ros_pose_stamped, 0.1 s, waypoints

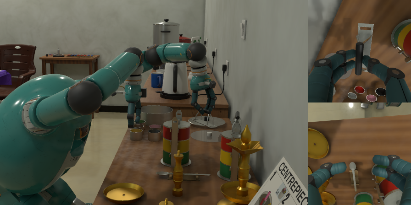R 402 -141 172, 1 0 -100, -13 99 0, 43, tips 0 -31 130, 12 29 130, -12 29 131. L 625 106 182, 15 13 -98, -74 -64 -20, 8, tips 0 12 145, 12 -13 146, -12 -14 146. Base. Camera 748 -1404 557, -21 95 -23, 98 21 1
right_pose: {position: {x: 0.4022, y: -0.1410, z: 0.1718}, orientation: {x: -0.066, y: 0.998, z: 0.000, w: 0.003}}
right_gripper: {position: 0.0433}
right_thumb: {thumb_x: 0.0000, thumb_y: -0.0310, thumb_z: 0.1298}
right_index: {index_x: 0.0115, index_y: 0.0293, index_z: 0.1304}
right_middle: {middle_x: -0.0115, middle_y: 0.0294, middle_z: 0.1306}
left_pose: {position: {x: 0.6249, y: 0.1063, z: 0.1825}, orientation: {x: -0.905, y: 0.413, z: -0.043, w: 0.093}}
left_gripper: {position: 0.0083}
left_thumb: {thumb_x: 0.0000, thumb_y: 0.0119, thumb_z: 0.1452}
left_index: {index_x: 0.0115, index_y: -0.0135, index_z: 0.1464}
left_middle: {middle_x: -0.0115, middle_y: -0.0135, middle_z: 0.1463}
base: {forward: 0.0000, left: 0.0000, turn_left: 0.000}

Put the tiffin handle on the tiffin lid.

right_pose: {position: {x: 0.4025, y: -0.1416, z: 0.1720}, orientation: {x: -0.063, y: 0.998, z: 0.000, w: 0.003}}
right_gripper: {position: 0.0423}
right_thumb: {thumb_x: 0.0000, thumb_y: -0.0311, thumb_z: 0.1301}
right_index: {index_x: 0.0115, index_y: 0.0295, index_z: 0.1303}
right_middle: {middle_x: -0.0115, middle_y: 0.0292, middle_z: 0.1306}
left_pose: {position: {x: 0.6177, y: 0.0926, z: 0.2032}, orientation: {x: -0.876, y: 0.472, z: -0.048, w: 0.089}}
left_gripper: {position: 0.0000}
left_thumb: {thumb_x: 0.0000, thumb_y: -0.0037, thumb_z: 0.1371}
left_index: {index_x: 0.0115, index_y: -0.0013, index_z: 0.1411}
left_middle: {middle_x: -0.0115, middle_y: -0.0014, middle_z: 0.1410}
base: {forward: -0.0005, left: 0.0002, turn_left: 0.000}
